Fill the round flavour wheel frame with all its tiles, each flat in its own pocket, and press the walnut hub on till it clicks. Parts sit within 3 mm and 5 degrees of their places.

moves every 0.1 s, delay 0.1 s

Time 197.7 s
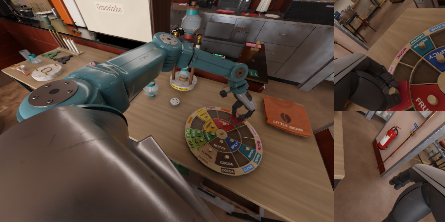C552 R621580179500600500595500531096t515488623i521606624m504606625e569583130 L586611327500600499416500554007t515464624i524441625m506444625e499543341 E552552

L506511500
L502506500t499496499m500502499
hold
hold
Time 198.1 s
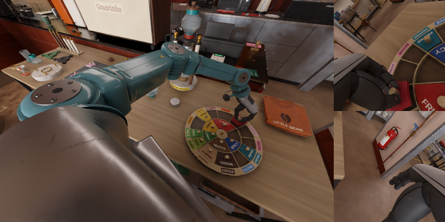C552 R622580179500600500595500532096t515488623i521606624m504606625e569583130 L590616327500600500416500554007t515464624i524441625m506444625e503547337 E552552

Li500502500
hold
hold
L499500500
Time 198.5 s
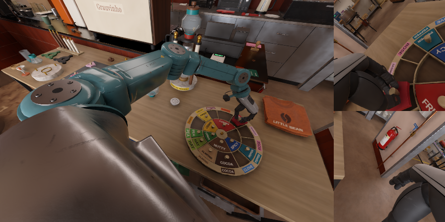C552 R622580179500600500595500532096t515488623i521606624m504606625e569583130 L590616327500600500416501554007t514464624i524441626m506443625e503547337 E552552

hold
L499500501
hold
hold
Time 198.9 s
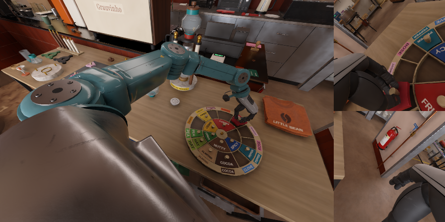C552 R622580179500600500595500532096t515488623i521606624m504606625e569583130 L590616327500600500416501554007t514464624i524441626m506443625e503547337 E552552

hold
L500501499500498500500
L500502499500495500500
L500502499500493500500
L500502499500494500500t501495499i499503499
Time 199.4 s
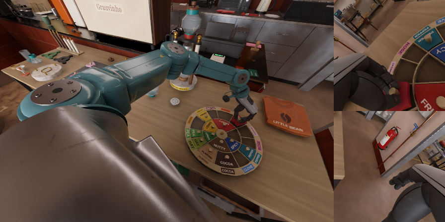C552 R622580179500600500595500532096t515488623i521606624m504606625e569583130 L590616327500600500414501551007t514464624i524441626m506443625e502547338 E552552

L501504499500496500500
L501506500
L500507500
L500506500
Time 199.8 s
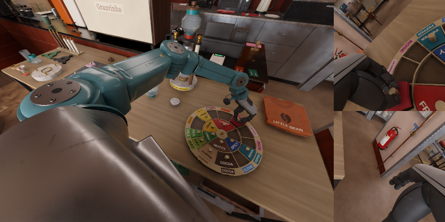C552 R622580179500600500595500532096t515488623i521606624m504606625e569583130 L590618327500600500411500546007t515464624i524441626m506443625e502547338 E552552

L500506500
L500506500
L500504500
L500502500
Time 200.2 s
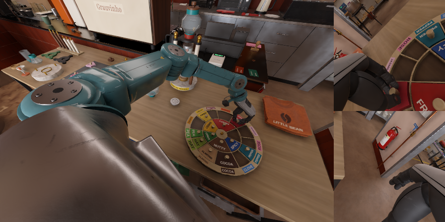C552 R622580179500600500595500532096t515488623i521606624m504606625e569583130 L590621327500600500411500546007t515464624i524441626m506443625e503549338 E552552

L500501500
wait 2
Lt500498499i500501499m500501499
Lt500499500i500499500m500500501
Lt500501500m500499500
Lt500502500i500498500m500498500
Lt500502500i500498500m500497500
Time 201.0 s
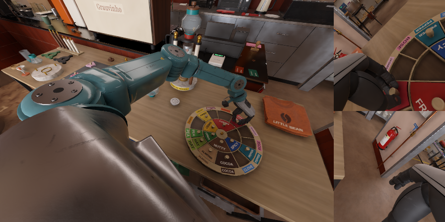C552 R622580179500600500595500532096t515488623i521606624m504606625e569583130 L590621327500600500411500546010t515466624i524440626m506443625e503549337 E552552

Lt500503500i500497500m500497500
Lt500507500i500493500m500492500
Li500495500
hold
